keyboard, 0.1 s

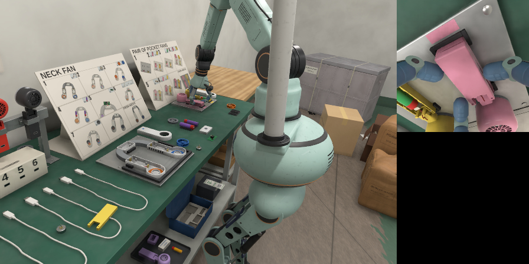R 29 491 1354, -8 99 9, -99 -7 -9, 45, tips 0 -31 132, 28 16 133, -26 12 131. Base. Camera 1315, 4 44 90, 100 -8 0

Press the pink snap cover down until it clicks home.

> r5 k2 l2 middle 0 1 1
